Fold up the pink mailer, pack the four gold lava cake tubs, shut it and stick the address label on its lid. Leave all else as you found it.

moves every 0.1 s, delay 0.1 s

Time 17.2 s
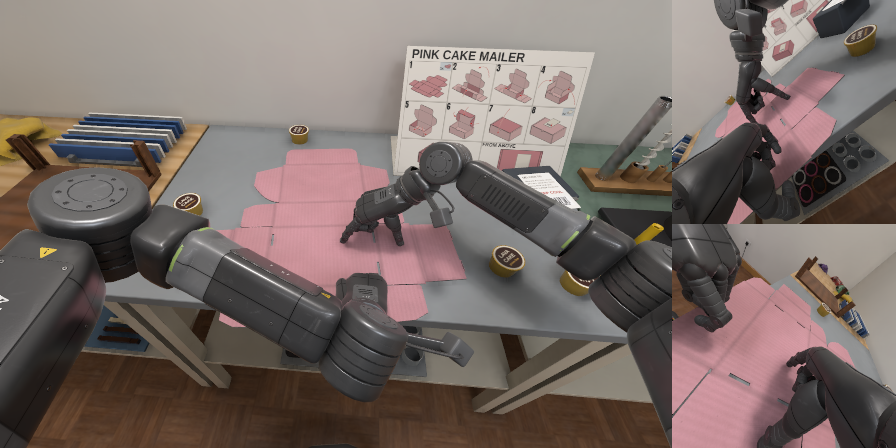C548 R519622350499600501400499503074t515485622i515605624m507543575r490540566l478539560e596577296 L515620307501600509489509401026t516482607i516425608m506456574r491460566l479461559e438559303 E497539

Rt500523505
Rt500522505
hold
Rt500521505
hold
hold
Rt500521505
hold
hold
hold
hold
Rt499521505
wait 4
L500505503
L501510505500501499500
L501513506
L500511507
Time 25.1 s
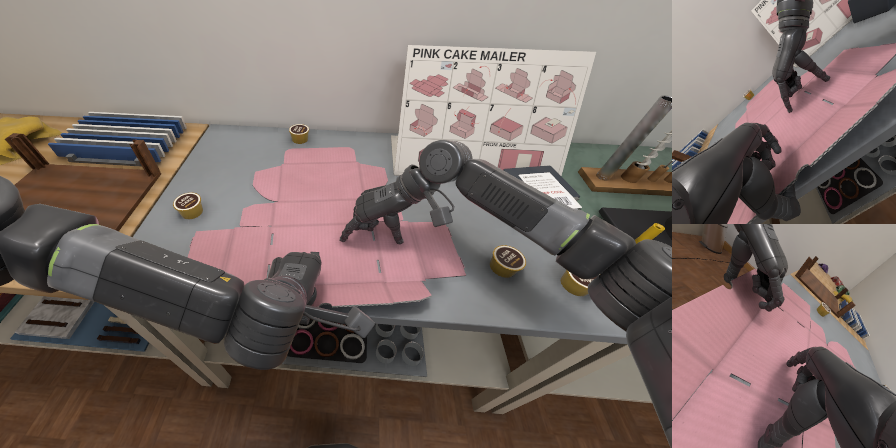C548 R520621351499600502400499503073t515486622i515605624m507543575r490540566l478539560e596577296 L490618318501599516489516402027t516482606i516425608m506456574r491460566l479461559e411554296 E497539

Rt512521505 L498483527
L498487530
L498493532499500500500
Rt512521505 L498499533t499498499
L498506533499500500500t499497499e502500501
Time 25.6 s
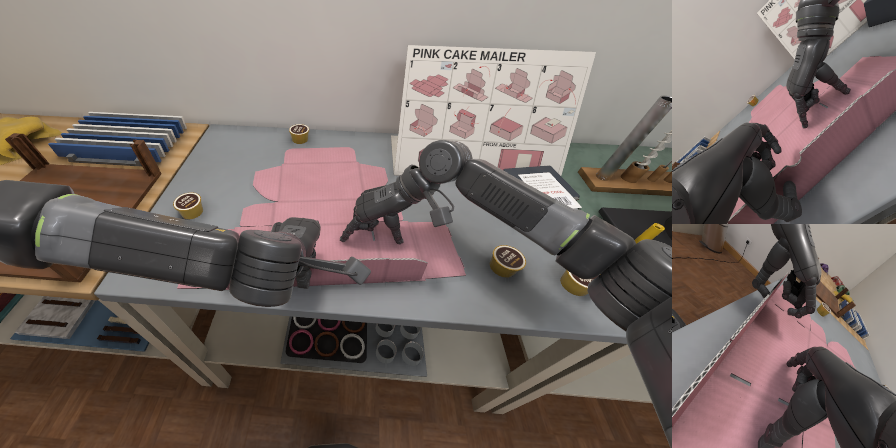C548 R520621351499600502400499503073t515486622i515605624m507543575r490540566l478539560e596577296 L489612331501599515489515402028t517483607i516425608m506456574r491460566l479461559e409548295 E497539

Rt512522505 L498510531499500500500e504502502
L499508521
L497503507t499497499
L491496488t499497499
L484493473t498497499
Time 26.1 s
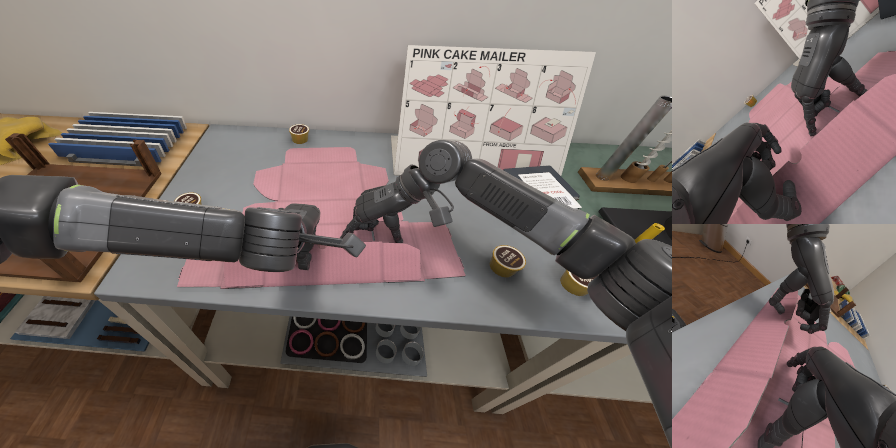C548 R520621351499600502400499503073t515487623i515605624m507543575r490540566l478539560e596577296 L488614340501599514489514402026t517482606i516425608m506456574r491460566l479461559e410548295 E497539

L477494464e473496485
L472498464499502500500e469496481
L469502471499506500500e463497475
L468505477498510500500t500500501e461498470
L467505485497514501500t501501501
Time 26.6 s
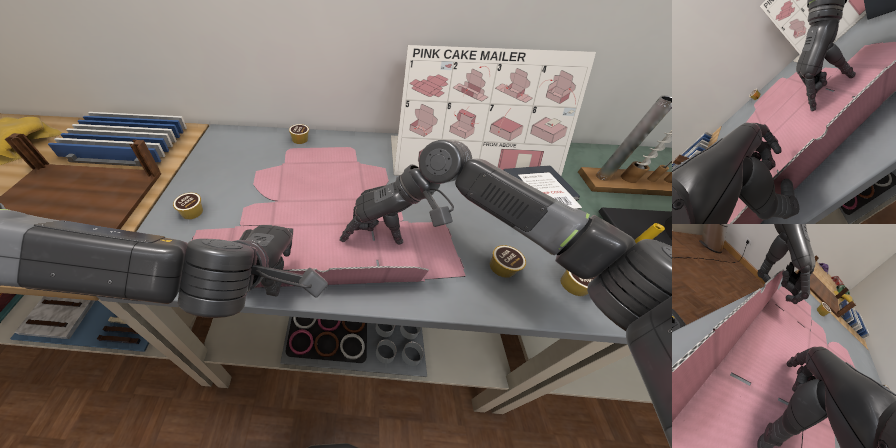C548 R520621351499600502400499503073t515487623i515605624m507543575r490540566l478539560e596577296 L476613324502599513484513402024t515480605i516425608m506456574r491460566l479461559e397547287 E497539

L468505490496516501500t501502501
L468504493496518501500
L470504494496517501500
Rt511522505 L481502496497511501500
hold
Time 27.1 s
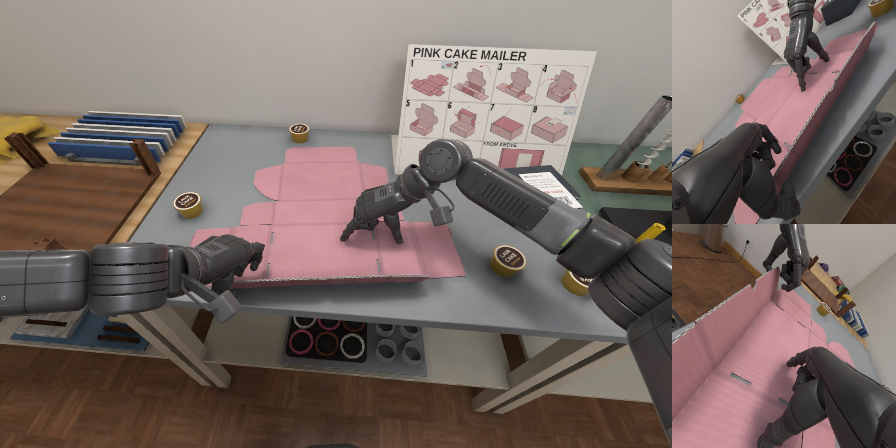C548 R520621350499600502400499503073t515487623i515605624m507543575r490540566l478539560e597577296 L461615319503600507458507410026t516481607i516425608m506456574r491460566l479461559e379545268 E497539

L500500500500501500500
hold
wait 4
Rt510522505 L501500500
hold
hold
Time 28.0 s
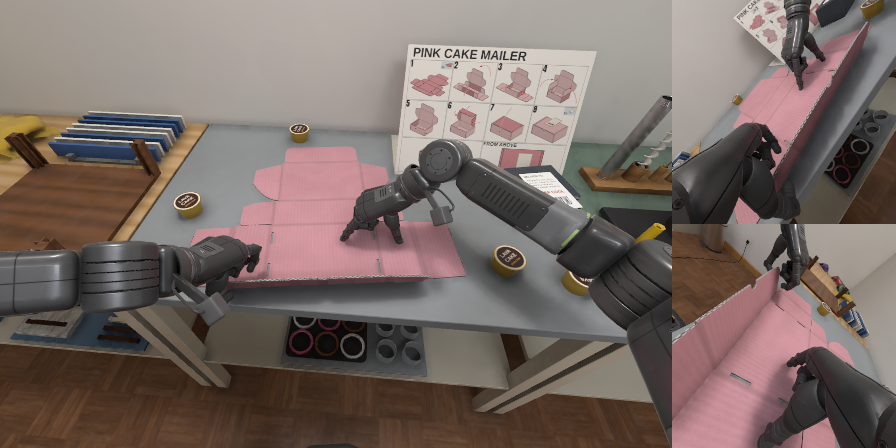C548 R520621350499600502400499503072t515487623i515605624m507543575r490540566l478539560e597577296 L460615318503600507456507410026t516481607i516425608m506456574r491460566l479461559e378544266 E497539

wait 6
Ri503486504 L500497509499507500500
L501494518499514500500e504484503
L502491524500517500500e507480506
Ri503486503 L505492523500515500500e510480510
L508493524500511500500
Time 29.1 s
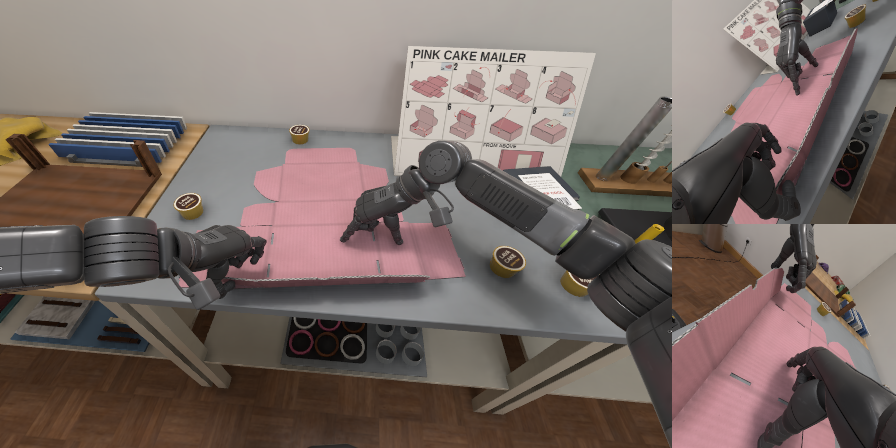C548 R520622351499600502400499503072t515487623i515605624m507543575r490540566l478539560e596577296 L460614324504600505443506418026t516482607i516425608m506456574r491460566l479461559e379540267 E497539

L512493524501507500500
L517494521501504500500
L521495516500502500500
L523496510500502500500t500499499
Rt509522504 L524496504500503500500
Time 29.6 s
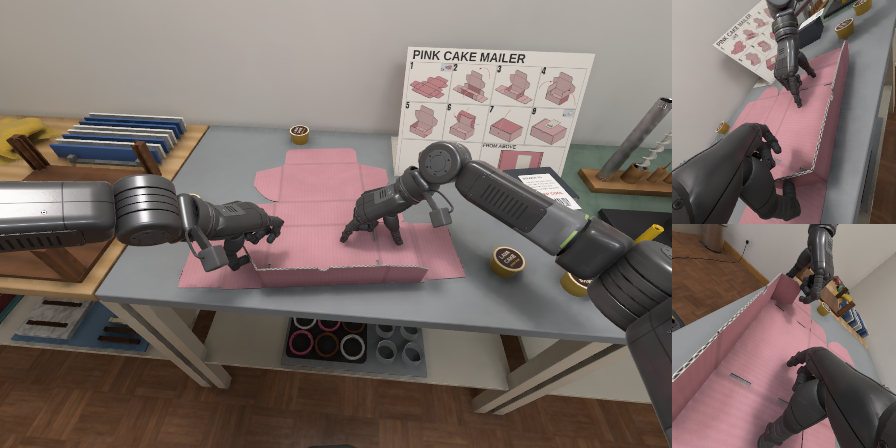C548 R520622351499600502400499503072t515487623i515605623m507543575r490540566l478539560e596577296 L467611334504600505434507426027t516482607i516425608m506456574r491460566l479461559e387535276 E497539

Ri503486504 L524497497500505500500t500499499e515495513
L524498492500508500500
L521500488500512500500
L518500487500515500500
Rt509522505 L515502486499517500500
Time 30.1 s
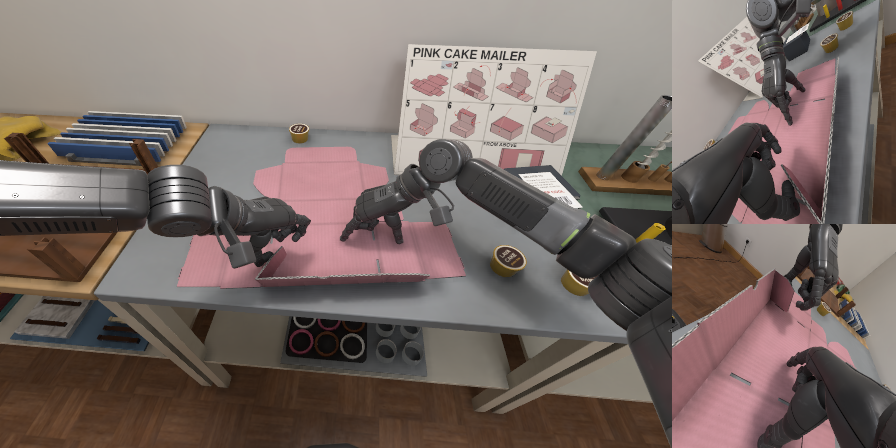C548 R520621350499600502400499503072t515487623i515605624m507543575r490540566l478539560e596577296 L478609332505600505425507434026t516481606i516425608m506456574r491460566l479461559e393533281 E497539

L513503487499518500500
L511504487500519499500t501500500
L510504487500519499500
L506503491500512500500e500507502
Le503500502
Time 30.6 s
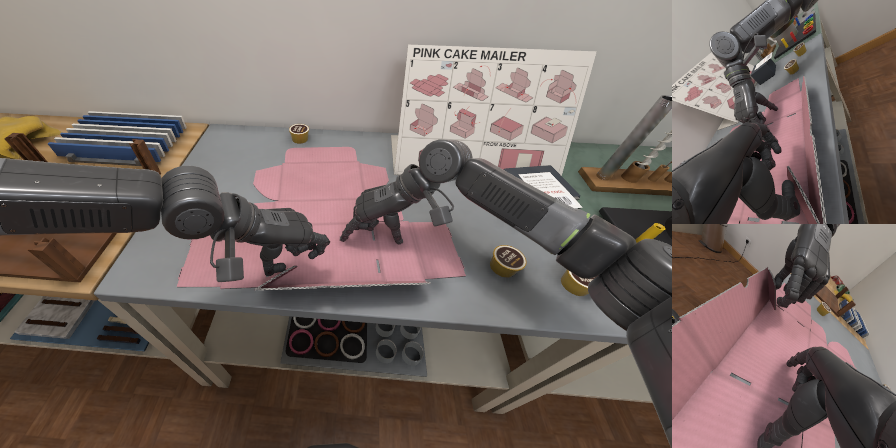C548 R520621350499600502400499503072t515487623i515605624m507543575r490540566l478539560e596577296 L485611326506600503409507460026t516481606i516425608m506456574r491460566l479461559e395535284 E497539

Rt508521505 L501500500500501500500
hold
hold
hold
hold
hold
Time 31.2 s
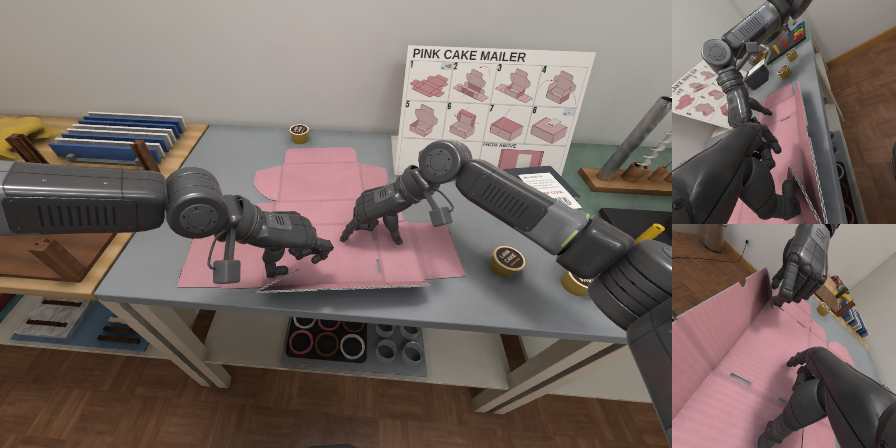C548 R520621350499600502400499503072t515487623i515605624m507543575r490540566l478539560e596577296 L486611325506600503407507464026t516481606i516425608m506456574r491460566l479461559e396535284 E497539

Rt508520505
Rt508520504
hold
Rt508519504 L497499502500498500500t500500501
Rt508520504 L490496508500492500500
L482495516500486500500
L476497522501486499500
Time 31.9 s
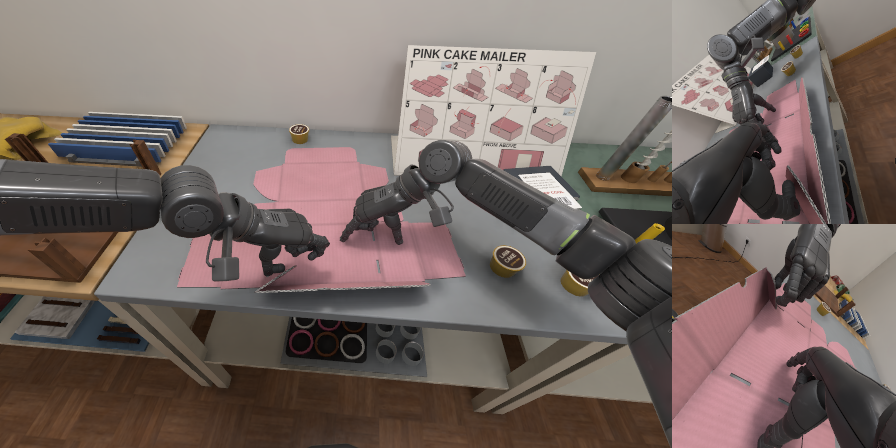C548 R520621350499600502400499503072t515487623i515605624m507543575r490540566l478539560e596577296 L483610327506600503410507458026t516481607i516425608m506456574r491460566l479461559e395534283 E497539

L473501527502489498500
L470505531502495497500
Rt508521505 L468507537504500497500
L468508540505505499500
L469508542506509502500
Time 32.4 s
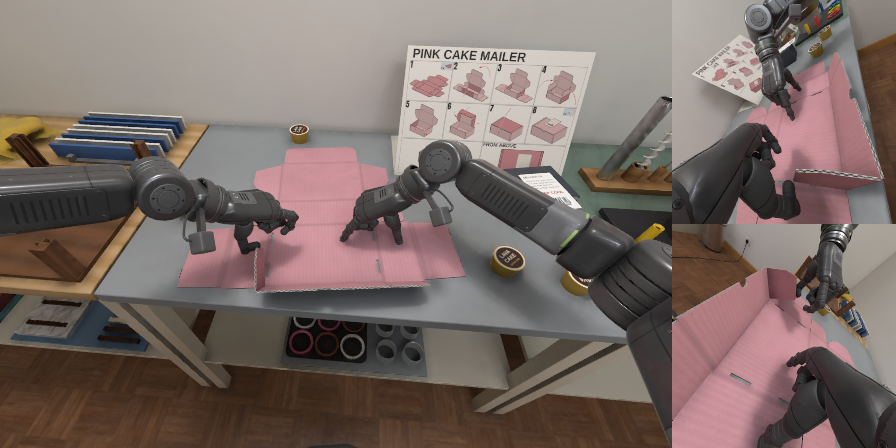C548 R520621351499600502400499503072t515487623i515605624m507543575r490540566l478539560e596577296 L469612342510599508415512449026t516481607i516425608m506456574r491460566l479461559e389539279 E497539

L471507543507513504500e506527508
L473506543508514505500e511522511
L475507541509514506500e515519513
L478510536508513505500e517518514
L484514527506510504500e516517512
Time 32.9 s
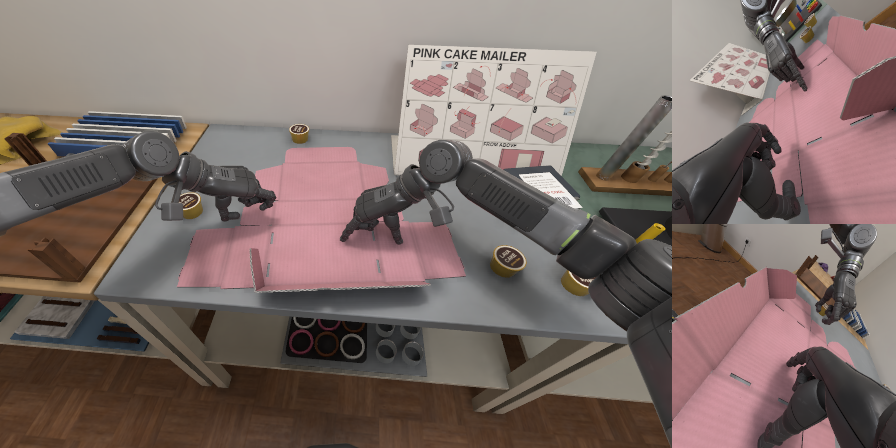C548 R520621350499600502400499503072t515487623i515605624m507543575r490540566l478539560e597577296 L454616363505598518405511469026t516481607i516425608m506456574r491460566l479461559e392553283 E497539

L491518517504506503500e513515509
Rt507521505 L497520509502503502500
L504517504
L509511501
L512504500
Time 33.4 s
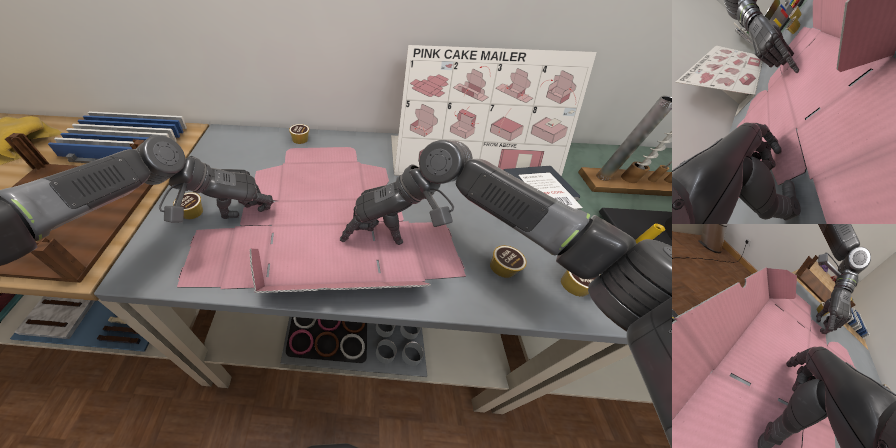C548 R520621350499600502400499503072t515487623i515605624m507543575r490540566l478539560e597577296 L452624369504598522403509477026t516481607i516425608m506456574r491460566l479461559e398560287 E497539

Rt507520504i502486503 L508500500
Lt500499499
Lt500498498
R501521494 Lt501497498
Rt507521505
hold
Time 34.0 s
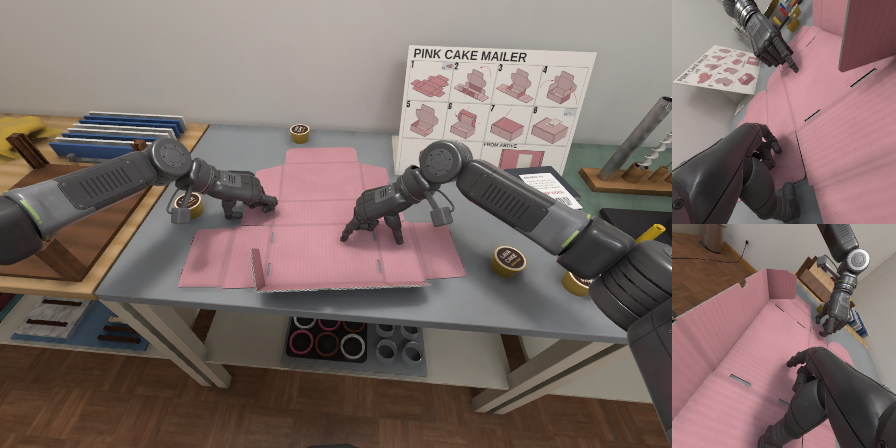C548 R520621350499600502400499503073t515486622i515604624m507543575r490540566l478539560e597577296 L454625370503597522403508477028t516484607i516425608m506456574r491460566l479461559e400561288 E497539

Lt501496498
Rt508522505 L504499500
L504498500
Lt501496498
L505497500t501496497
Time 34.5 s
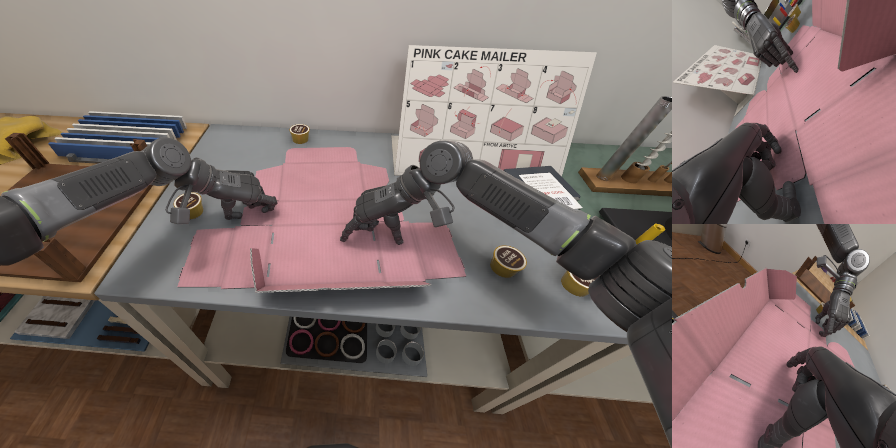C548 R520621350499600502400499503073t515486622i515604624m507543575r490540566l478539560e597577296 L453624370503597522403508477027t516483607i516425608m506456574r491460566l479461559e400561288 E497539

Rt508523505 L505496500
Ri504487503 L505493500500500499500t501495497
L507489499500500498500t501496497
L509485499500500496500
Ri503487504 L511483499501500496500
